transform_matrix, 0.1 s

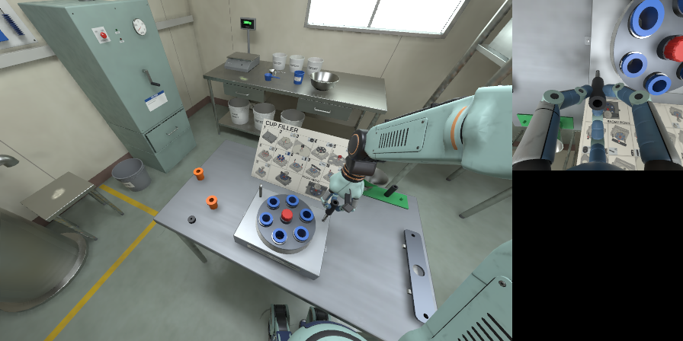R 368 -27 193, -4 1 -100, 71 70 -3, 17, tips 0 -17 146, 15 8 146, -13 8 145. Base. Camera 52 216 706, 66 5 -75, 7 -100 0
matrix: -0.700 0.713 -0.041 0.368 0.714 0.700 0.006 -0.027 0.033 -0.025 -0.999 0.193; gripper: 0.017; thumb: 0.000 -0.017 0.146; index: 0.015 0.008 0.146; middle: -0.013 0.008 0.145
base: 0.000 0.000 0.000

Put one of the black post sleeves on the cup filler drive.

matrix: -0.700 0.713 -0.040 0.367 0.714 0.700 0.006 -0.027 0.032 -0.025 -0.999 0.175; gripper: 0.002; thumb: 0.001 0.000 0.137; index: -0.004 -0.007 0.132; middle: 0.002 -0.002 0.136
